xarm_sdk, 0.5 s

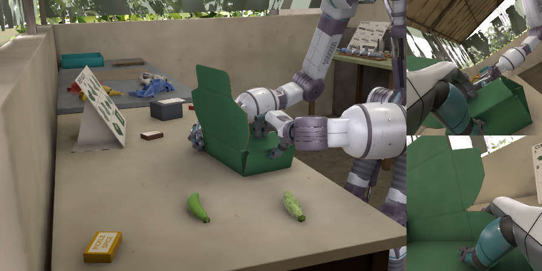R 619 -257 796, 32 77 -54, 92 -12 38, 46, tips 38 30 152, 30 100 155, 6 94 155. L 594 37 878, -7 -65 -76, 8 75 -66, 56, tips 21 -18 153, 30 -92 154, 6 -97 154. Base. Camera 1410 1058 1285, -48 -83 -28, -86 51 -3
right.set_servo_cartesian([619.0, -256.5, 795.8, 145.1, -48.5, 110.4])
right.set_gripper_position(330)
right.move_thumb(37.9, 30.3, 151.6)
right.move_index(29.8, 99.6, 154.6)
right.move_middle(6.2, 94.1, 154.8)
left.set_servo_cartesian([593.6, 36.6, 878.2, -139.0, 0.0, 173.9])
left.set_gripper_position(400)
left.move_thumb(21.4, -18.4, 153.5)
left.move_index(29.9, -92.4, 154.3)
left.move_middle(5.6, -97.0, 154.5)
base.move(0.0, 0.0, 0.0)

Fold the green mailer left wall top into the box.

right.set_servo_cartesian([620.4, -252.8, 783.6, 144.3, -47.3, 110.7])
right.set_gripper_position(386)
right.move_thumb(21.7, 22.1, 153.7)
right.move_index(29.8, 99.5, 154.6)
left.set_servo_cartesian([596.6, 35.7, 876.1, -139.0, -0.1, 174.0])
left.set_gripper_position(219)
left.move_thumb(21.5, -29.5, 152.5)
left.move_index(29.9, -89.9, 154.3)
left.move_middle(5.7, -93.1, 154.4)
base.move(0.1, 0.1, 0.0)
